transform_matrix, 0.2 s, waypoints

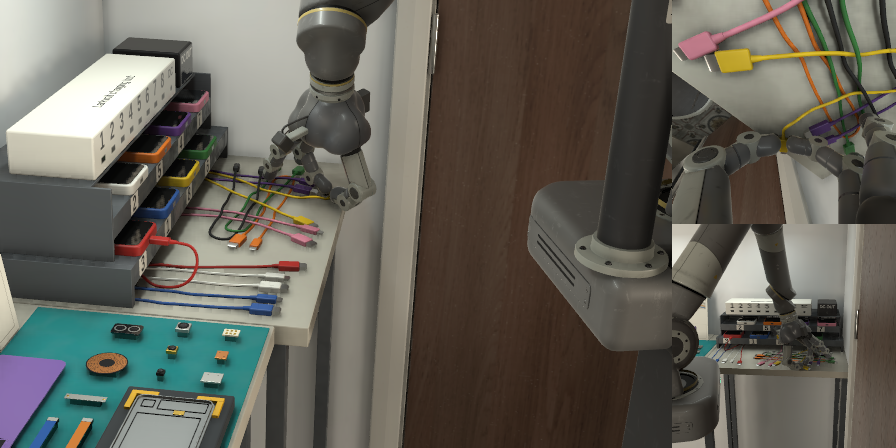R 449 357 858, 27 -8 -96, 82 54 19, 6, tips 0 -16 157, 30 104 172, 0 13 159, -30 103 172. Base. Camera -944 607 1415, 90 -17 -39, -17 -99 4
matrix: -0.505 0.820 0.271 0.449 0.837 0.541 -0.077 0.357 -0.209 0.188 -0.960 0.858; gripper: 0.006; thumb: 0.000 -0.016 0.157; index: 0.030 0.104 0.172; middle: 0.000 0.013 0.159; ring: -0.030 0.103 0.172
base: 0.000 0.000 0.000

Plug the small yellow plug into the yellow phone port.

matrix: -0.493 0.828 0.267 0.449 0.845 0.528 -0.079 0.357 -0.207 0.186 -0.960 0.858; gripper: 0.005; thumb: 0.000 -0.015 0.156; index: 0.030 0.112 0.167; ring: -0.030 0.112 0.167
